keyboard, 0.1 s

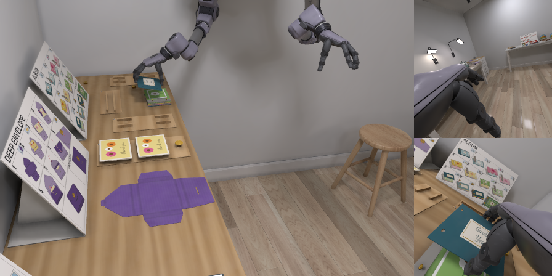R -247 669 1640, -17 97 -15, -96 -20 -21, 96, tips 18 -13 122, 26 104 123, 5 103 124, -16 102 121, -42 110 97. L 466 452 1294, 0 87 -49, -72 34 60, 96, tips 15 12 123, 26 -105 124, 5 -106 125, -16 -106 122, -40 -102 103. Base. Camera 752, 1 50 86, 100 -3 0

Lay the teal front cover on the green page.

R> d6 f11 w10 i1 q1 l2 x10
